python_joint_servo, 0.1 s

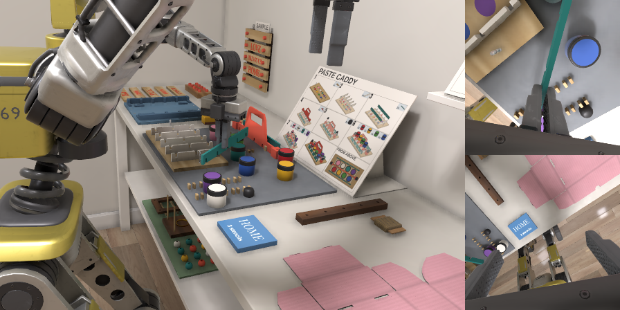R joints 147 34 -121 83 -46 102 -128, 420 -200 407, 0 0 -100, -19 -98 0, 110. L joints 107 57 -113 124 -88 77 116, 360 213 106, 1 0 -100, 77 -63 1, 5. Torso joints 380. Base. Camera 131 -798 487, 23 90 -37, 97 -23 6
right.servo_j([2.563, 0.585, -2.109, 1.443, -0.802, 1.776, -2.237])
right.gripper.move(0.110)
left.servo_j([1.861, 0.992, -1.977, 2.169, -1.534, 1.344, 2.026])
left.gripper.move(0.005)
torso.move(0.380)
base.move(0.000, 0.000, 0.000)

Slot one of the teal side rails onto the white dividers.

left.servo_j([1.886, 1.186, -2.002, 2.272, -1.570, 1.396, 2.147])
left.gripper.move(0.000)
